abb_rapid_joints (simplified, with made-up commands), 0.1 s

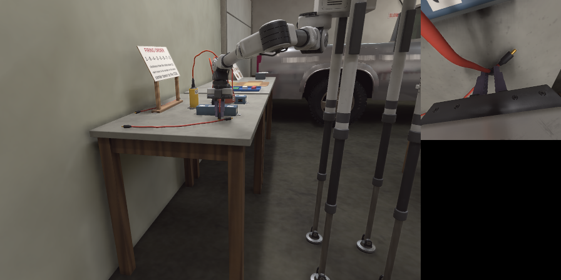R joints -71 93 106 122 -78 -82 37, 635 117 830, 0 16 -99, -100 -1 0, 14. Torso joints 663. Base. Camera 350 1302 1102, 26 -92 -31, -97 -26 -3
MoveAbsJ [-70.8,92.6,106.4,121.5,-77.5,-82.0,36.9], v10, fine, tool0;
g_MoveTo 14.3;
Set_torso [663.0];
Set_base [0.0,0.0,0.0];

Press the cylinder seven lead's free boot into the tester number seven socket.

MoveAbsJ [-70.9,93.6,105.7,121.8,-78.7,-81.8,37.2], v40, fine, tool0;
g_MoveTo 0.0;
Set_base [0.1,0.1,0.0];
